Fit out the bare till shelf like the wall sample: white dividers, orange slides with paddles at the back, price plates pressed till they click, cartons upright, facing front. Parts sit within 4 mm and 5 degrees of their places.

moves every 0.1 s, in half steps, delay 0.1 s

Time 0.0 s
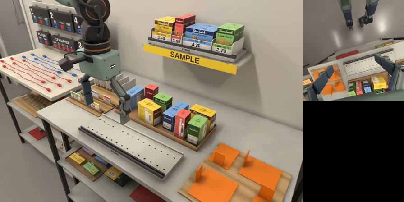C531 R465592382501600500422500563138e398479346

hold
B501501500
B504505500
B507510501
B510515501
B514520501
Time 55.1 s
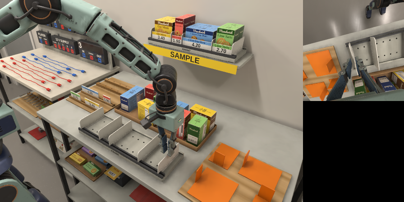C531 R511638397506600506420501560016e434521397

R500492500
hold
R500500500
hold
B500499500
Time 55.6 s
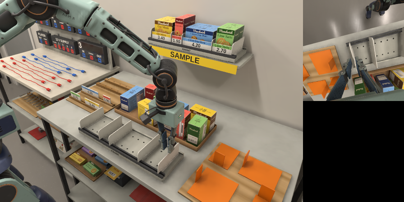C531 R511637397506600506420501560016e433520397

B500496500
B500491500
B500486500
B500482500
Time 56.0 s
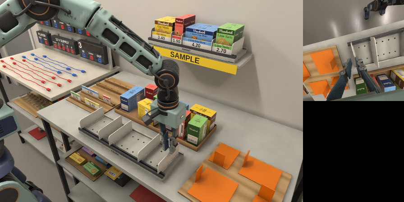C531 R514637395506600506420501560016e436520394

B501479500
B501475500
B501472500
B500469500
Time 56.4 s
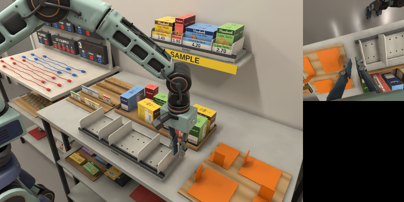C531 R523637388506600506420501560016e445520388

B500467500
B501465500
B501463500
B501463500
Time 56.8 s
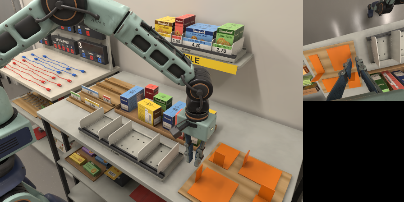C531 R535637379506600506420501560016e457520379

B501463500
B501463500
B500465500
B500466500
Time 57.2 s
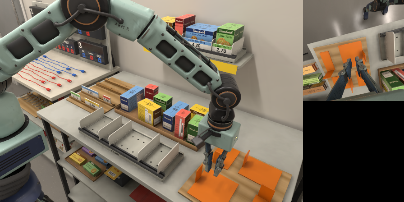C531 R549638368506600506420501560016e470520369

B500468500
B501471500
B501475500
B501478500
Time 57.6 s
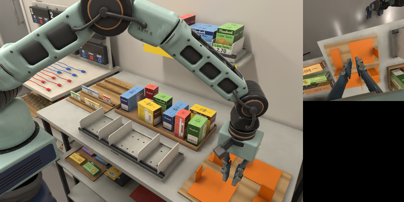C531 R558638362506600506420501560016e480520362

B500481500
B500485500
B500490500
B500495500
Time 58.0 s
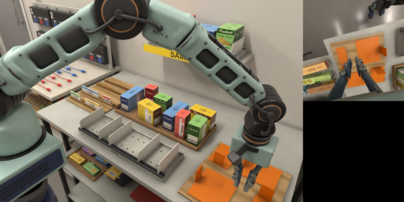C531 R564638358506600506420501560016e486520357

hold
hold
R482496517498500501508
R461494540497502503500
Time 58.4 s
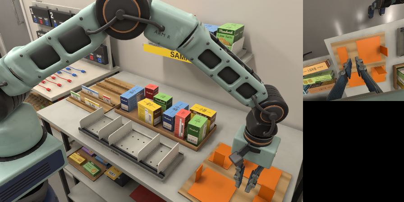C531 R562637359506600506420501560016e485519358

R439490565497502503500
R425488579495504505500
R426488577495504505500
R437490565495502505500
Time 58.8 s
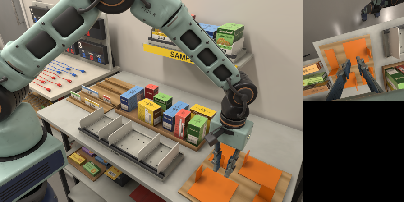C531 R548635374504600503421501562024e478509368

R453498548497502505500
R470506533497502505500
R479516520
R485524514
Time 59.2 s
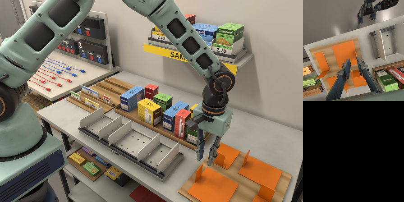C531 R540636382501600500422501563024e476506374

R491524507
R497520503499500502500
R500512500
R500506500
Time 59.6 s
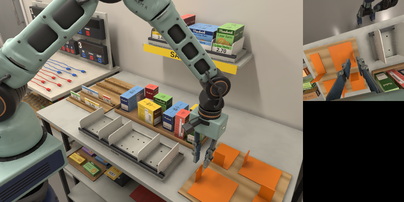C531 R539640383500600500422500563024e477509375

R500502500
hold
hold
R499518502500502500500
R497538503
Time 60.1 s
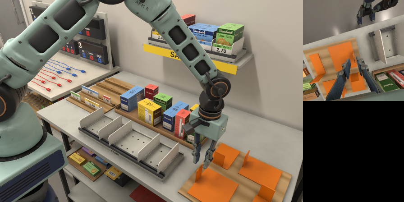C531 R539641383500600500422500563024e478509376

R499548502
R501548502501500498500
R500536500
R498522501500500500476
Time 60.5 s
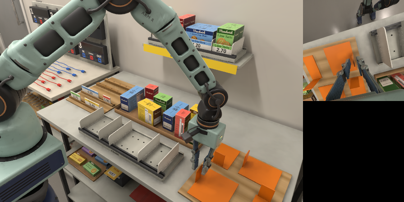C531 R538652384500600500423500563024e482515376

R500510500
hold
hold
hold
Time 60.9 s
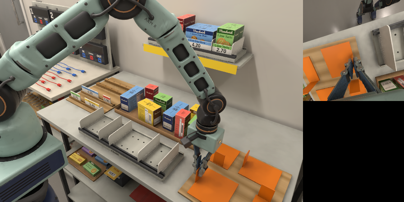C531 R538653384500600500423500563003e483516376

hold
R500496500500502500500
R500478500500508500500
R500456500500514500500
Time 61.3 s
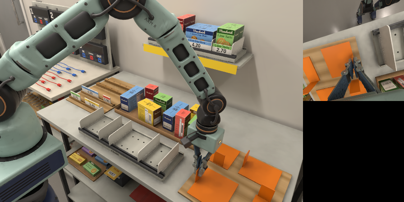C531 R538652384500600500423500564003e482515376

R497442505501522502500
R491442511501528502500
R486448516501528502500
R479454522501528502500
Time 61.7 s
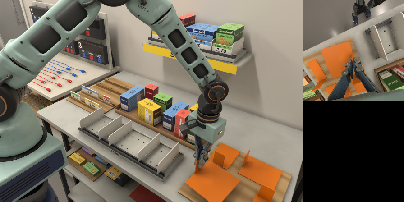C531 R537641385500600501436499577003e476507378

R473460530501528502500
R467468538501530502500
R459474547501534504500
R449478556503538503500
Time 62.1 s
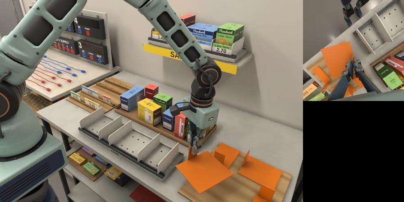C531 R529632394498600502458497591003e468501383

R436476570502546501500
R426474583502554501500
R423472588503558503500
R423472588503560503500
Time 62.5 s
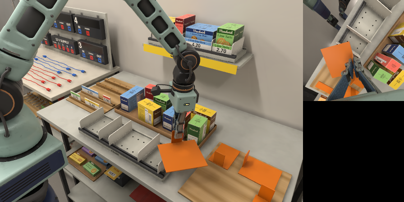C531 R514626411499600506496494600003e456494391

R424474586502560501500
R428476583502556501500
R436480570504548501500
R449488556502540501500
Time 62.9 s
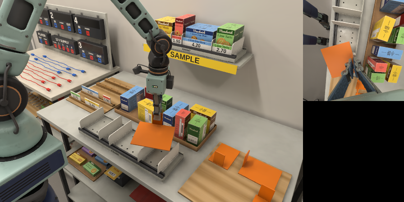C531 R498621428501600509537492593003e441489397

R464502541502530501500
R475518530502524499500
R485530519502520499500
R491534511502518499500
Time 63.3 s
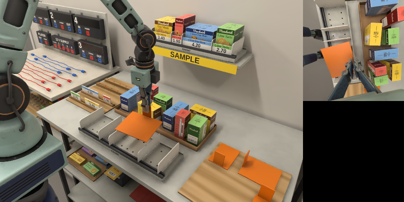C531 R492623435503599510553490584003e438489401

R495528505500512500500
R498518501
R500510500
R500506500
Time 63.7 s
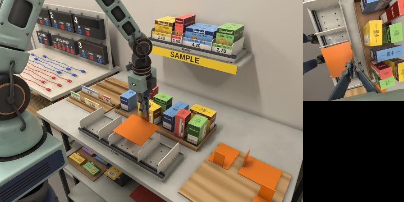C531 R491629436504599510559490580003e440491404

R500502500500502500500
hold
hold
R499516502502500499500
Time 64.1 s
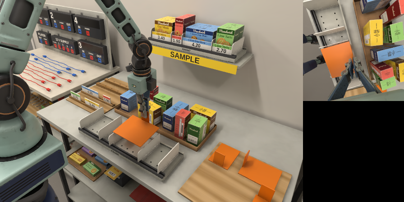C531 R491629436504599510560490580003e440491404

R499532504503502497500
R499546502503502497500
R496552501
R496552501
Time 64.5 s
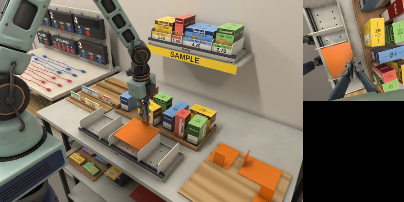C531 R491637437506599512560487579003e445495407

R498544501
R500532500
R499520498
R499510496
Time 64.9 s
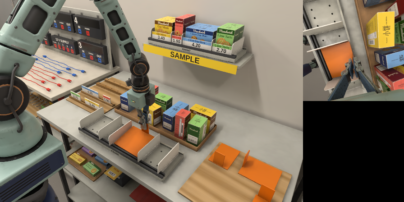C531 R490646437506599512560487579003e450500409

R496504495
R496502493
R500502492500500500500
R503510495495500504500
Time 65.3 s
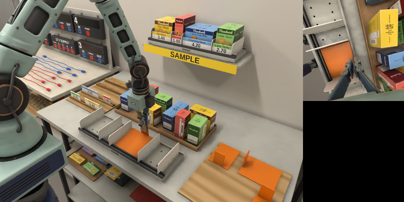C531 R490647436506599512560487579003e451500408

R502516499489500505500
R501520502487500506500
R501516502489500505500
R500510500
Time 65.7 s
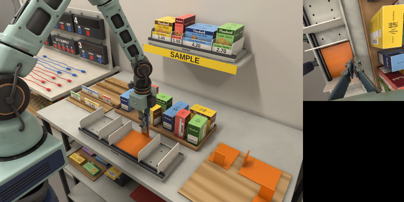C531 R491650437502600503560496580003e448505417

hold
hold
R500500500500500500500
hold
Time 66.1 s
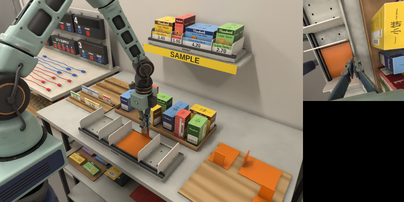C531 R491650437502600502560498580003e448505418

hold
hold
R500500500500500500512
hold
hold
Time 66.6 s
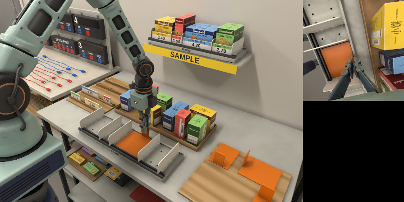C531 R491650437501600501560498580009e448506418

hold
R500498500
R499480498
R499458496
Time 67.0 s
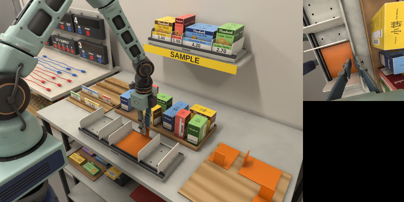C531 R491650437501600501560498580018e447504417

R503446495499494498500
R510444493498488499500
R523452487497480497500
R540464478497476497506
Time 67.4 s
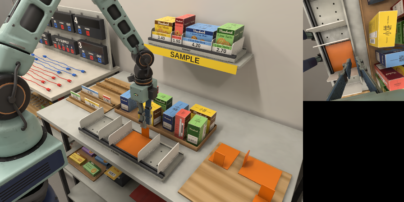C531 R492638436503600501555498584018e442498412

R560478469496470495500
R581488463496464493500
R597498454495456491500
R610500446497452488500
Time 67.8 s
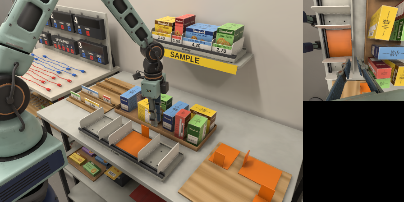C531 R507634429507600499532498595024e450499407

R613500445499450488500
R617500444499448488500
R617502444501448487500
R617502442503448487500
